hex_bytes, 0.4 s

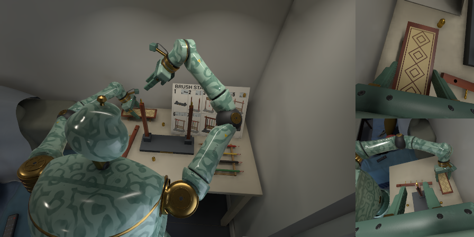R -114 477 618, -68 73 5, 6 0 100, 36. L -230 846 806, 50 87 -3, -6 0 -100, 74. Base. Camera 893, 1 74 67, 100 -2 0

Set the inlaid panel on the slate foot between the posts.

800800800800800800AB37E0B0379380C7FC7FB6AA800800800
